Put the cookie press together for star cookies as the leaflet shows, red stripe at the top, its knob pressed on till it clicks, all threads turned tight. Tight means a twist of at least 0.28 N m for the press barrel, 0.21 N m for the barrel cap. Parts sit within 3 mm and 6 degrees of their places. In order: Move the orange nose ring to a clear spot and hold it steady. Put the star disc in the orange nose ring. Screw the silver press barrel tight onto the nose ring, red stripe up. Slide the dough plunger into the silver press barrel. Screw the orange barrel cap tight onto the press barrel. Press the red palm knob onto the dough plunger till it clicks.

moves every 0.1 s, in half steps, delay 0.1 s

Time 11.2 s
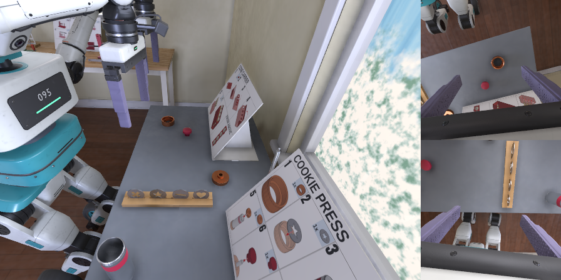C538 R453575365500600500492500400128e403522311 L443574452500600500508500600128e382523494

hold
R500496500 L500496500
R500486500e500486500 L500486500e500486500
R500472500e500470500 L500472500e500470500
R500460500e500460500 L500460500e500460500
R500452500e500458502 L500452500e500456498
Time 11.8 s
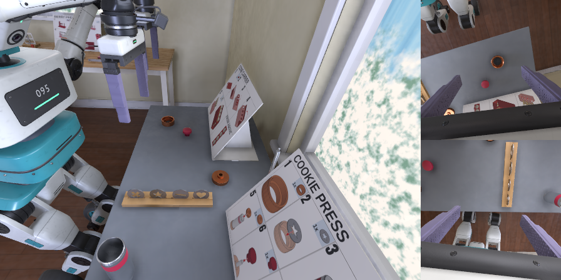C538 R453570365500600500492500400128e403519311 L443570452500600500508500600128e382520493

R500448500e498456502 L500448500e500456496
R500454500e500458502 L500454500e500458498
R500460500e500460500 L500460500e500460500
R500462500e500460500 L500462500e500460500
R500460500e500460500 L500462500e500460500
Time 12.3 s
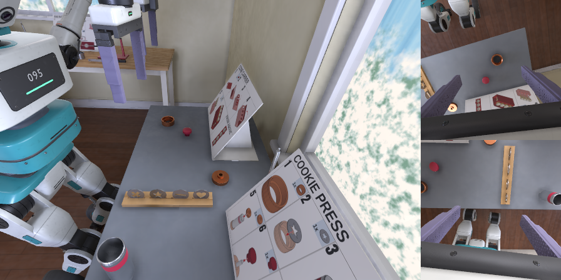C538 R453558365500600500492500400128e403507311 L443557452500600500508500600128e382508493

R500460500e500460500 L500462500e500460500
R500460500e500460500 L500460500e500460500
R500462500e500460500 L500460500e500460500
R500462500e500460500 L500460500e500460500
R500462500e500460500 L500462500e500460502
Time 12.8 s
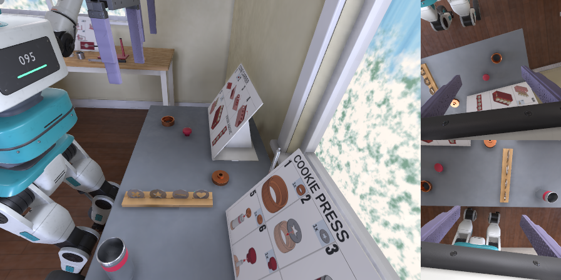C538 R453546365500600500492500400128e403494311 L443545452500600500508500600128e382494493

R500466500e502460496 L500468500e500462504
R500478500e502468496 L500480500e501470506
hold
hold
hold
